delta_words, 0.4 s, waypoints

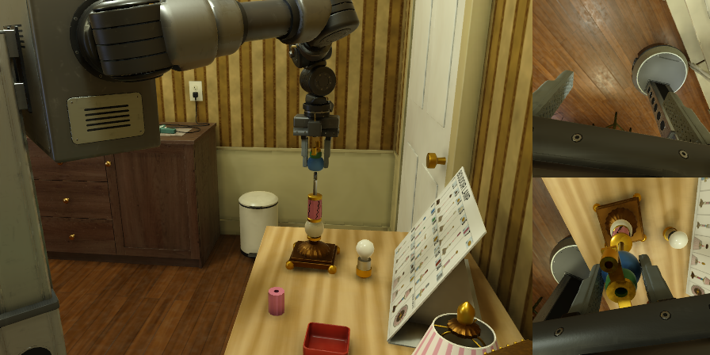R 123 323 1131, 0 100 0, 97 0 -22, 43. L -406 91 1421, 0 100 0, 59 0 -81, 110. Base. Camera 1364, 0 31 95, 100 1 0

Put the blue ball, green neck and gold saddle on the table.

R up 20 near 14 tipaway 0 close 4 L right 0 B500500500
